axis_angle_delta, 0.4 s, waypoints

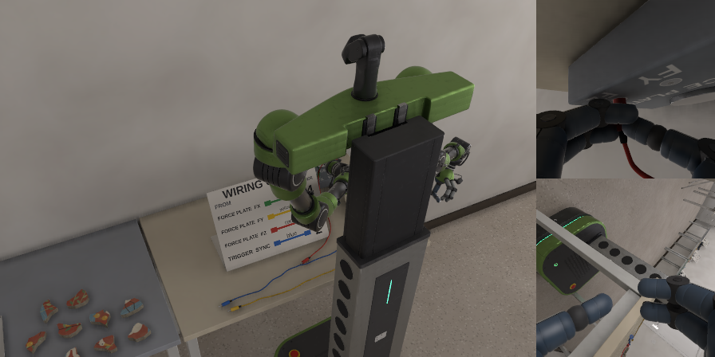R 187 -593 -8, -62 60 -51, -67 -7 74, 22, tips 0 -20 129, 12 19 130, -12 19 131. L 521 -307 60, 59 -55 -59, 77 61 20, 0, tips 0 6 127, 12 1 127, -12 -12 132. Base. Camera -890 757 1487, 68 -35 -65, -48 -88 -3

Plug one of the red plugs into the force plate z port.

right position: 0.0 0.0 0.0; gripper: 2.1; thumb: 0.0 0.1 0.0; index: 0.0 0.0 0.0; middle: 0.0 0.0 0.0
left position: -0.1 0.1 0.2; rotation: 0.82 0.55 -0.17 0.3; gripper: 2.4; thumb: 0.0 1.6 0.3; index: 0.0 -2.0 0.4; middle: 0.0 -0.8 -0.2
base: 0.0 0.0 0.0
